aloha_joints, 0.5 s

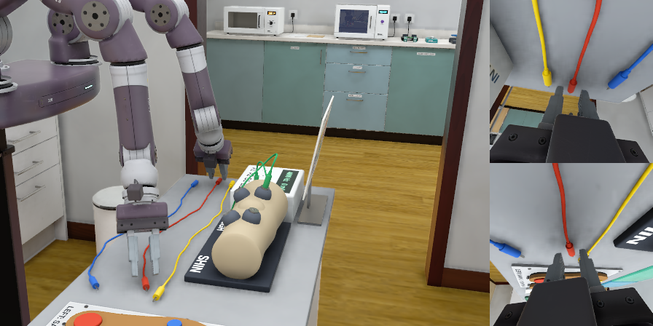R joints -5 44 61 71 -103 32 -10, 421 -269 813, 23 -49 -84, 89 45 -2, 27. L joints -1 46 64 57 -69 36 -25, 416 303 813, 1 54 -84, -100 2 0, 27. Torso joints 806. Base. Camera 781 -1132 1323, -19 93 -31, 98 20 2
[-0.021, 0.796, 1.109, 0.990, -1.208, 0.621, -0.432, 0.29, -0.096, 0.771, 1.064, 1.233, -1.799, 0.553, -0.175, 0.29, 0.806, 0.000, 0.000, 0.000]

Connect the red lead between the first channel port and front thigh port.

[-0.020, 0.854, 1.106, 0.944, -1.224, 0.615, -0.415, 0.29, -0.096, 0.826, 1.064, 1.183, -1.808, 0.554, -0.162, 0.29, 0.806, 0.000, 0.000, 0.000]
